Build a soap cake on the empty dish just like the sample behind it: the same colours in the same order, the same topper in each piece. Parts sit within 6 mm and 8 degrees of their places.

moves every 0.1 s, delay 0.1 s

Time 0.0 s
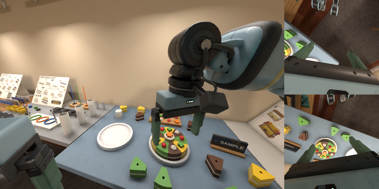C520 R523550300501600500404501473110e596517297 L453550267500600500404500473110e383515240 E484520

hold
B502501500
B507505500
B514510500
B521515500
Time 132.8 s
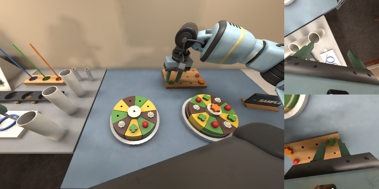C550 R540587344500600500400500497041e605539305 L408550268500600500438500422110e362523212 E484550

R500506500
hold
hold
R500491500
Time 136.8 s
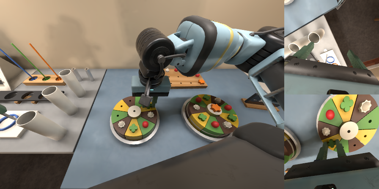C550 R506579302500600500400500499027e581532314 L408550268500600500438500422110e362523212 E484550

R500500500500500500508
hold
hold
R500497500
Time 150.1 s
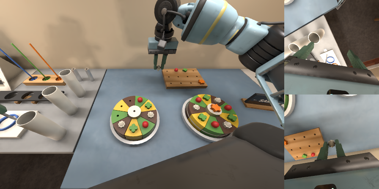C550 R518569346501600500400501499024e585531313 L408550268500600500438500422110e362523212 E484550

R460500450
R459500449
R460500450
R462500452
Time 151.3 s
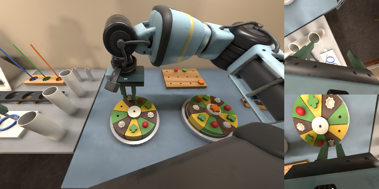C550 R488576309500600500400500500024e563530316 L408551268500600500438500422110e362523212 E484550

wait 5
R500501500
R500504500
R499506500
R500506500
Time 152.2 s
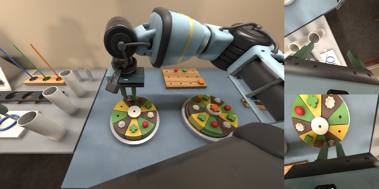C550 R488576309500600500400500500024e563531316 L408550268500600500438500422110e362523212 E484550

R500505500
R500506500
R500506500
R500506500
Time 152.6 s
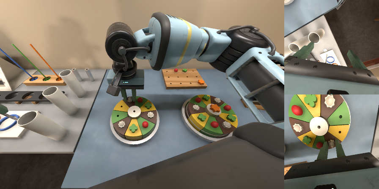C550 R488579309500600500400500501024e563532316 L408550268500600500438500422110e362523212 E484550

R500504500
R500502500
hold
hold
R500501500500500500510
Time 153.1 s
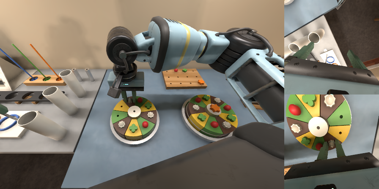C550 R488581309500600500400500500024e563533316 L408550268500600500438500422110e362523212 E484550

R500501500500500500508
hold
hold
R500495500
R500484500
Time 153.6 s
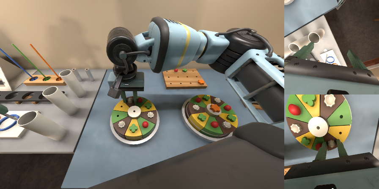C550 R488581309500600500400500500032e563533316 L408550268500600500438500422110e362523212 E484550

R500478501
R501481501
R506488505501500500509
R517494515502500500500
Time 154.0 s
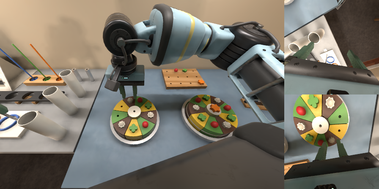C550 R488574309500600500400500500032e563530316 L408550268500600500438500422110e362523212 E484550

R531498526502500500500
R544500536503499500500e543502496
R551501542504499500500e549503493
R553500544505500500500e548502490
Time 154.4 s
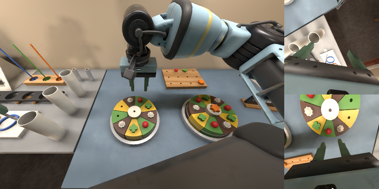C550 R500572319500600503400500500041e575529315 L408550268500600500438500422110e362523212 E484550

R554500544505500500500
R554500544504499500500
R554501544504499500500
R553500545505500500500
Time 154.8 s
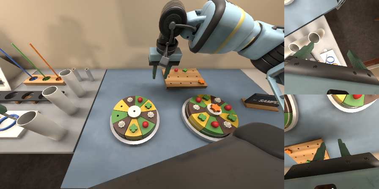C550 R523572337499600509400499499041e595531310 L408550268500600500438500422110e362523212 E484550

R554500545505500499500
R554500544504500499500
R552506543504499500500e518503490
R551517542505499500500e517505490
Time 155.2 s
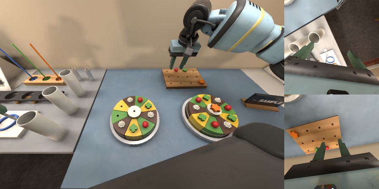C550 R546572356499599515400500499041e607534304 L408550268500600500438500422110e362523212 E484550

R545522536505500499500
R532518526
R518511516502500500500
R507505506
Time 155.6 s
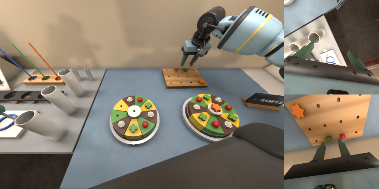C550 R564578371499598520400500498041e612536300 L408549268500600500438500422110e362523212 E484550

hold
hold
hold
hold
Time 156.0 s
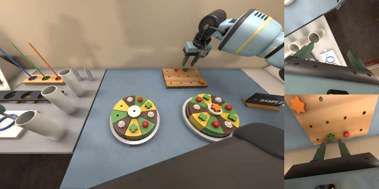C550 R566580372499598521400500498041e613537300 L408549268500600500438500422110e362523212 E484550

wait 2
R499506500
R499513500
R500516500
R500515500
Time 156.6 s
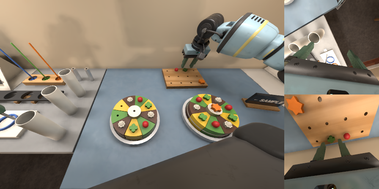C550 R566583372499598521400500498041e613538300 L408549268500600500438500422110e362523212 E484550

R500512500
R500510500500500500482
R500506500
hold
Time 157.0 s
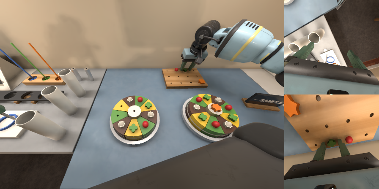C550 R566588372499598521400500498034e613540300 L408549268500600500438500422110e362523212 E484550

hold
R500501500
R500501500500500500495
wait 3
R499490500
R497477498
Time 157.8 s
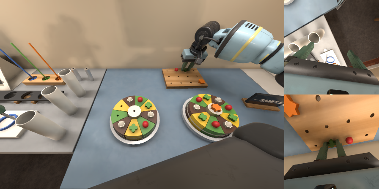C550 R566588372499598521400500498027e613540300 L408549268500600500438500422110e362523212 E484550

R489461492
R479453483
R465460472
R455474463e490486505
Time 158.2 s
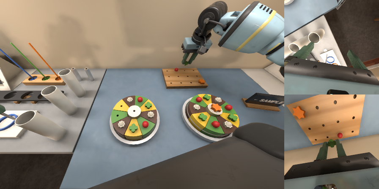C550 R560571367499598522400500498027e612535301 L408549268500600500438500422110e362523212 E484550

R450488459e487489507
R449496458e484493509
R448501458e480495511
R448500458499501501500
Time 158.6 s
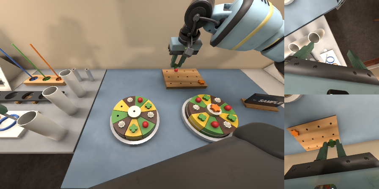C550 R539568350500598522400500498027e606531304 L408550268500600500438500422110e362523212 E484550

R449500458
R449501458
R449500458499500500500
R449500458e455491512
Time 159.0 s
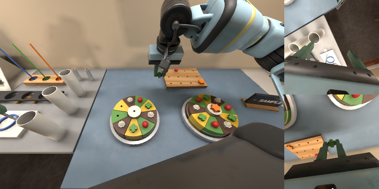C550 R517568332500598521400500499027e593529310 L408550268500600500438500422110e362523212 E484550

R449500458e452488509
R449500458500501500500
R450500458
R452500461
